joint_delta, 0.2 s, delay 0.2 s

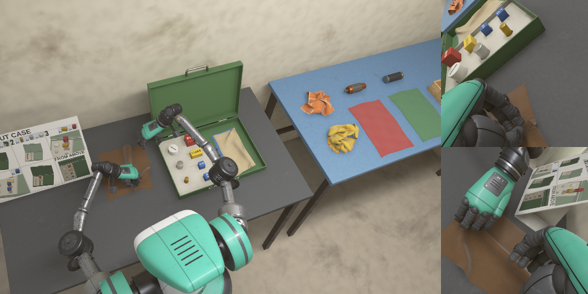R joints 88 31 -59 50 -80 86 119, 634 -191 150, 0 0 -100, 20 98 1, 47, tips 15 16 124, 21 78 125, 4 77 126, -12 78 122, -28 80 109. L joints 80 13 -74 59 102 -72 -61, 552 -50 34, -1 -1 -100, 17 99 -1, 0, tips 16 -45 121, 21 -58 125, 5 -56 124, -12 -53 121, -28 -55 109. Torso joints 240. Base. Camera -244 205 1637, 40 -37 -83, -53 -84 12

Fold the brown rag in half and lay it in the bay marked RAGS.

R500500500501500500500499t500500500i500499500m500499500r500500500l500500500 L484560497625482515566500t501493497i500509497m500502499r500500500l500500500 B500500500
